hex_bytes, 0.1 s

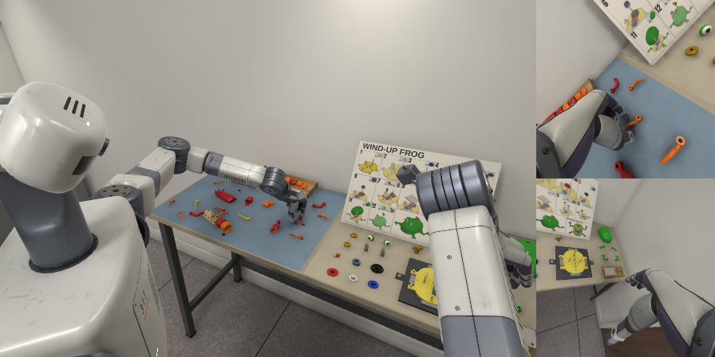R 314 396 364, 0 100 0, 96 0 29, 96, tips 15 -12 123, 21 106 124, 4 106 125, -13 107 122, -28 104 102. L 83 667 919, 0 100 0, -70 0 -71, 9, tips 15 -29 124, 15 -64 125, 6 -44 75, -10 -41 66, -22 -40 59. Base. Camera 685, -2 48 88, 100 3 0

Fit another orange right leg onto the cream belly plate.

800800800800800800000800800800800800800800800800800800800800800800800800800800800800E917FF7E58008008267FF800800800800800800800800800800800800
